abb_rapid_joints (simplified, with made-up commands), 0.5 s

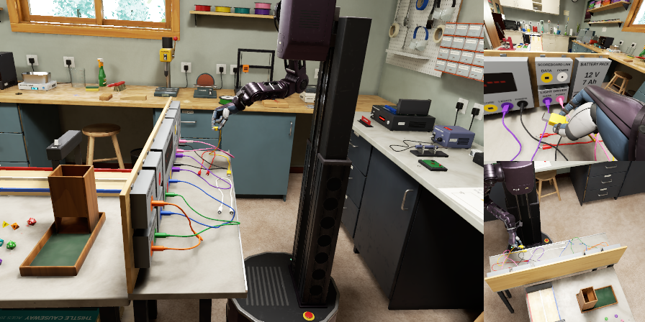R joints -22 24 -32 122 -26 -53 95, 332 -77 199, 31 47 -83, 84 -55 0, 6, tips 12 26 105, 14 51 106, 5 38 54, -8 35 49, -18 35 44. Torso joints 910. Base. Camera 329 1294 611, -7 -92 -38, -100 6 6
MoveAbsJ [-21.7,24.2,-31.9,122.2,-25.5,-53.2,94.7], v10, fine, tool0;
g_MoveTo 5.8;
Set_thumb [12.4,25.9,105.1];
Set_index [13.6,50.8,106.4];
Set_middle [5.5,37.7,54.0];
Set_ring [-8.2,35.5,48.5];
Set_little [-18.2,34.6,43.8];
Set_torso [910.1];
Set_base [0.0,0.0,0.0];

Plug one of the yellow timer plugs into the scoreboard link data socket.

MoveAbsJ [-23.5,28.1,-28.6,123.0,-23.1,-50.8,95.7], v40, fine, tool0;
g_MoveTo 0.0;
Set_thumb [13.5,36.3,102.2];
Set_index [14.9,40.4,103.2];
Set_middle [5.5,37.8,54.0];
Set_ring [-8.5,34.9,48.3];
Set_little [-17.7,33.8,43.4];
Set_base [-1.1,25.4,0.0];
